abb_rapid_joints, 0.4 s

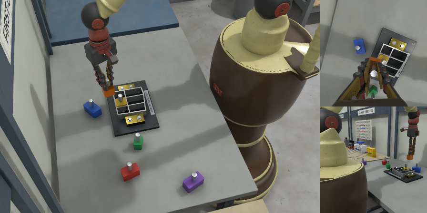R joints 8 22 27 84 0 47 70, 640 -82 987, 0 0 -100, -98 -21 0, 16. Torso joints 263. Camera 847 754 1866, -29 -57 -77, -90 44 0
MoveAbsJ [7.9,21.9,26.8,84.2,0.2,47.0,69.9], vmax, fine, tool0;
g_MoveTo 15.9;
Set_torso [263.0];

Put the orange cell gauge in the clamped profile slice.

MoveAbsJ [11.6,19.8,30.9,89.7,-0.1,39.7,76.3], vmax, fine, tool0;
g_MoveTo 0.0;
